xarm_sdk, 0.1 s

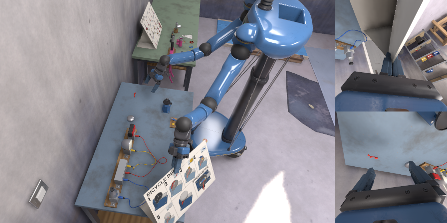R 604 306 146, 32 39 -87, -78 63 0, 94. L 224 930 295, -11 69 -71, -78 39 50, 7. Base. Camera 178 1397 1281, 15 -62 -77, -94 -33 7
right.set_servo_cartesian([603.9, 306.4, 145.8, -179.7, 30.0, -129.0])
right.set_gripper_position(850)
left.set_servo_cartesian([223.8, 930.1, 295.4, 145.1, 29.5, -135.6])
left.set_gripper_position(61)
base.move(0.0, 0.0, 0.0)

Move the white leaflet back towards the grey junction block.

right.set_servo_cartesian([603.7, 306.1, 145.9, -179.7, 30.1, -129.0])
left.set_servo_cartesian([242.2, 907.6, 297.6, 144.7, 29.8, -120.6])
left.set_gripper_position(1)
base.move(-0.1, -0.1, 0.0)
